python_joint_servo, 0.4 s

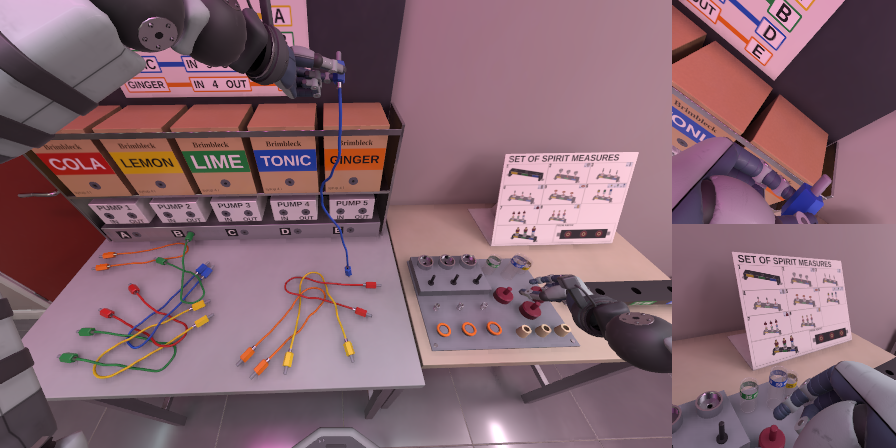R joints 136 112 66 138 73 30 -3, 407 -411 187, 52 37 -77, 57 -82 0, 16, tips 12 19 104, 13 60 106, 5 37 62, -8 34 56. L joints 141 26 77 81 48 -15 62, 585 1 538, 33 -92 -19, -74 -38 55, 6, tips 14 -27 105, 13 -52 106, 6 -38 53, -8 -36 47. Torso joints 813. Base. Head 0 45. Camera 134 -1 649, 71 0 -71, 0 -100 0
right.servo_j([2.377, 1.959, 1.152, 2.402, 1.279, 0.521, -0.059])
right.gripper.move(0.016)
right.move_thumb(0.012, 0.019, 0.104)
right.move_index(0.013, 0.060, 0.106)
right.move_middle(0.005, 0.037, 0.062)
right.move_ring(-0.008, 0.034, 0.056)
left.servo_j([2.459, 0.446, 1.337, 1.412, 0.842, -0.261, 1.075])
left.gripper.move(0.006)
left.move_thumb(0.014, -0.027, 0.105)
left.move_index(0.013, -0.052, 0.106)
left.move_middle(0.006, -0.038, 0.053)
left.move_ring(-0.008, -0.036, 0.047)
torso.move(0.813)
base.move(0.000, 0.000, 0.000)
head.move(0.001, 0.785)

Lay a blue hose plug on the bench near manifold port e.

right.servo_j([2.377, 1.959, 1.155, 2.406, 1.283, 0.521, -0.055])
right.move_index(0.012, 0.059, 0.105)
right.move_middle(0.005, 0.037, 0.063)
right.move_ring(-0.009, 0.034, 0.056)
left.servo_j([2.339, 0.288, 1.241, 1.173, 0.690, -0.390, 0.811])
left.gripper.move(0.000)
left.move_thumb(0.015, -0.039, 0.101)
left.move_index(0.015, -0.039, 0.101)
left.move_middle(0.005, -0.038, 0.053)
